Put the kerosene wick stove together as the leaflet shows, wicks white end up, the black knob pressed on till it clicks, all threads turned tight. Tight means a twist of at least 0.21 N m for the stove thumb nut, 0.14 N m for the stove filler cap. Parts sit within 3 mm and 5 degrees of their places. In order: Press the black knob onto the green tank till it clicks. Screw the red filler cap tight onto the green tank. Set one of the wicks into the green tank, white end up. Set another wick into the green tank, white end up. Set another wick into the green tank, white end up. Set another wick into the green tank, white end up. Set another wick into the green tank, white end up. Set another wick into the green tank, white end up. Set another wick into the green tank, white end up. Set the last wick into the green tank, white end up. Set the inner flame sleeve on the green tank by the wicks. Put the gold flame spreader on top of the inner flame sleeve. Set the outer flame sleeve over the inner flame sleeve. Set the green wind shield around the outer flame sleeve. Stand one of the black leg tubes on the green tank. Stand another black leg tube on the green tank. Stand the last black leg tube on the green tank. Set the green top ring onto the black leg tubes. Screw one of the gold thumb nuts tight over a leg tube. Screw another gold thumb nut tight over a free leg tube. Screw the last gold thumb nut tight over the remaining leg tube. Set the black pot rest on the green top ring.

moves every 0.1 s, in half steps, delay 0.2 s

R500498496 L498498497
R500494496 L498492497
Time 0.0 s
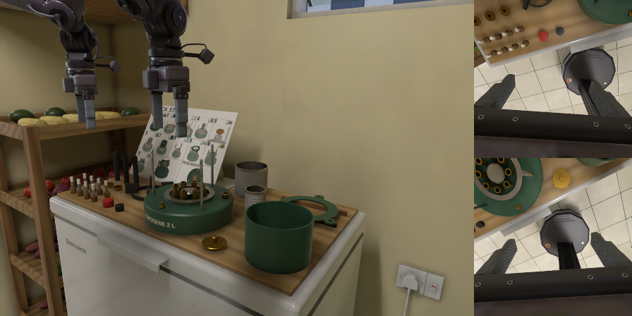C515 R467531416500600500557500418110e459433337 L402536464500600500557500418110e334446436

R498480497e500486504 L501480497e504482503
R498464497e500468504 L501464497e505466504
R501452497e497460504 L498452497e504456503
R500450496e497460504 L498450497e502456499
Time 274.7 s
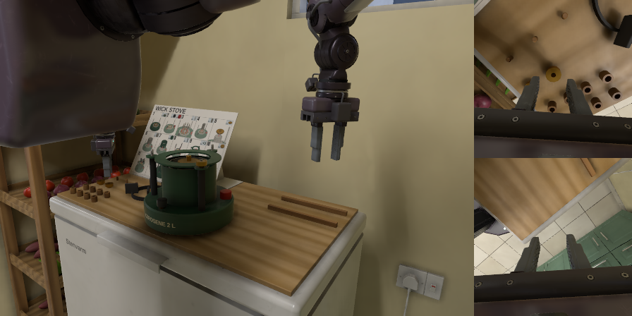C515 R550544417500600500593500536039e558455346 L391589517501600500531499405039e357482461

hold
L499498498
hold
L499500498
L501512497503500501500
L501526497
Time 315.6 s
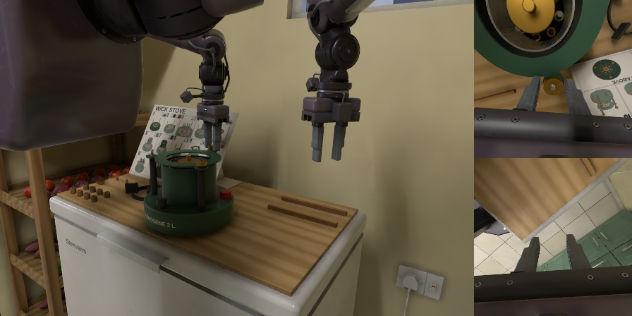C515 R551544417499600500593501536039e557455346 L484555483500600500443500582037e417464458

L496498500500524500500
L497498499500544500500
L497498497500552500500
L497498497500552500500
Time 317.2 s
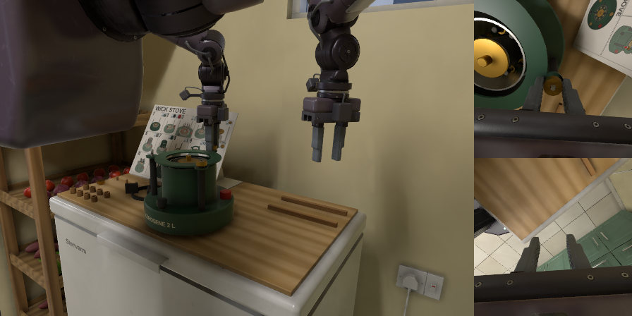C515 R551544417499600500593501536039e557455346 L484555483499600500538500593027e419457456

L497498497500530500500
hold
hold
L495498498499504498514
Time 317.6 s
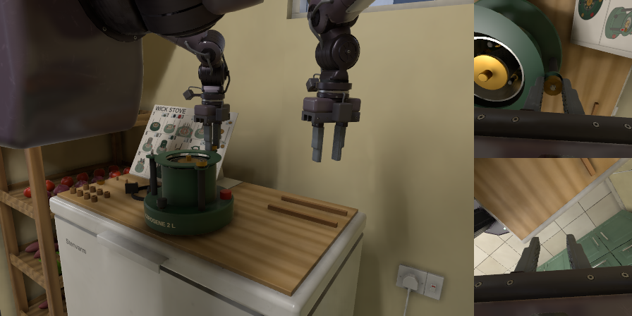C515 R551544417499600500593501536039e557455346 L484555483499600500557500582025e420455455

hold
hold
hold
hold
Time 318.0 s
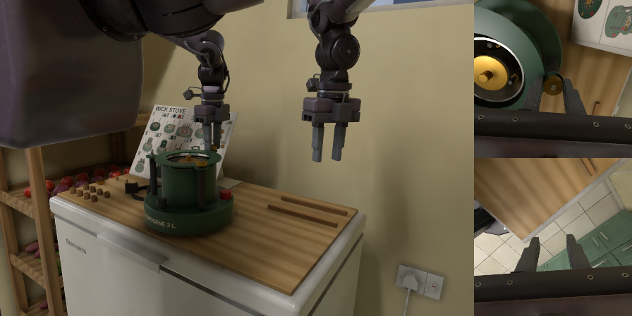C515 R551544417499600500593501536039e557455346 L484555483500600500558500582036e419455455

hold
L497498499
L497494499
L497476499
L495460498500496500500
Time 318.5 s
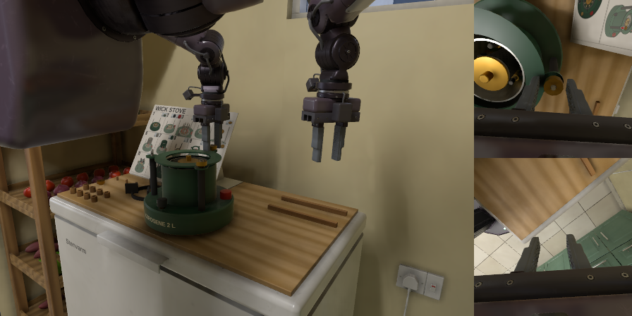C515 R551544417499600500593501536039e557455346 L484555483500600500558500581039e419455455

L493462499500484500500
L491474499500468500500
L479480506500438500500
L462484513500412500500
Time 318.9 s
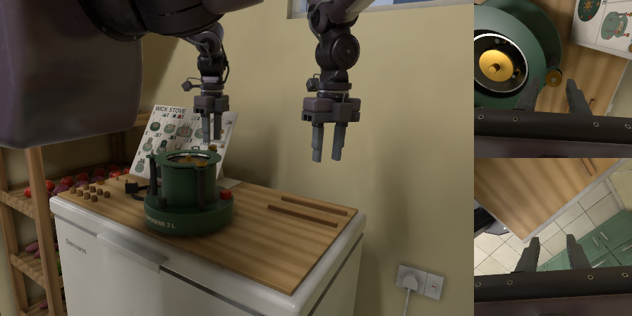C515 R551544417499600500593501536039e557455346 L484548483500600500551500586039e418452455

L442492521500400500500
L423502528500396500500
L407510533500398500500
L402516535500404500500e423520522
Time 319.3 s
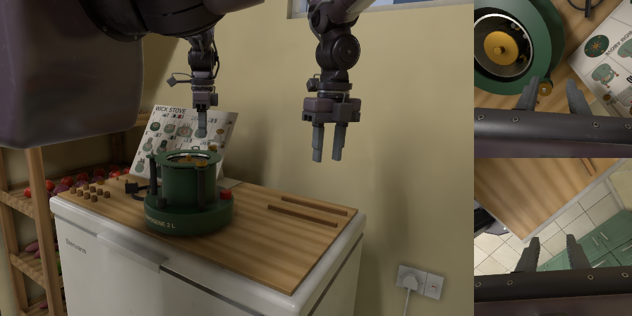C515 R551544417499600500593501536039e557455346 L475546487500600500486500599039e410453459

L400522535500410500500e431514515
L402526535500416500500e431516510
L404528534500422500500
L402532535500426500500
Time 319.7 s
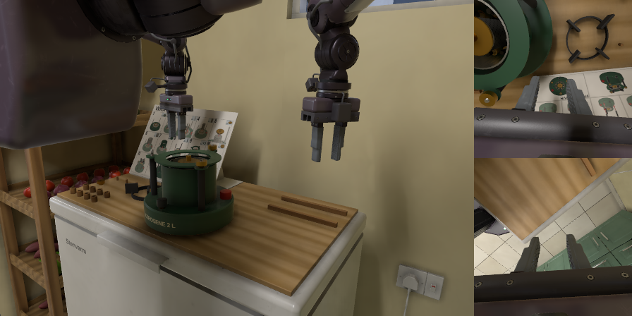C515 R550544417499600500593501536039e557455346 L454550495500600500424500565039e392457464

L403532537500428500500
L403534537501428502500
L404536534501428502500
L406536533500428500500
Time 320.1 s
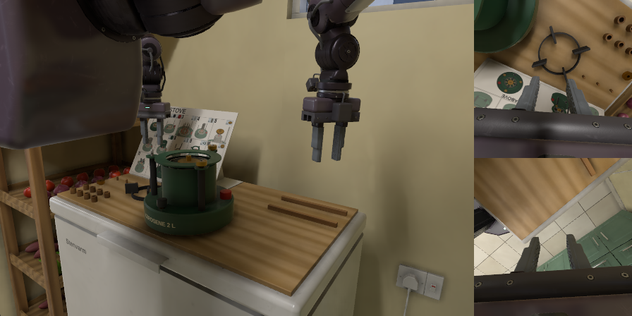C515 R551544417499600500593501536039e557455346 L433557503500600500401500514039e375463465

L408538534500428500500
L408540534502426499500
L410542534502424499500e476526493
L409544532500420500500
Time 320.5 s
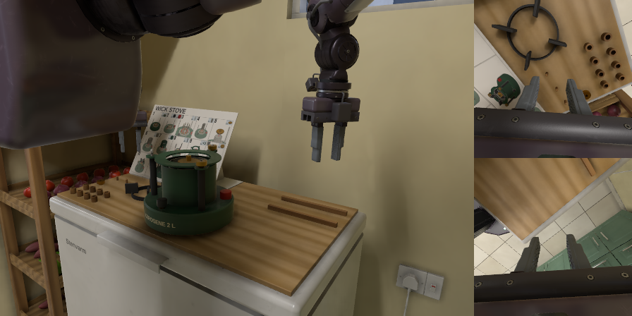C515 R550544417499600500593501536039e557455346 L412566511500600500409500459039e363469463

L412548533501412502500
L415550530501406502500
L427550527502400499500
L440548522502400499500
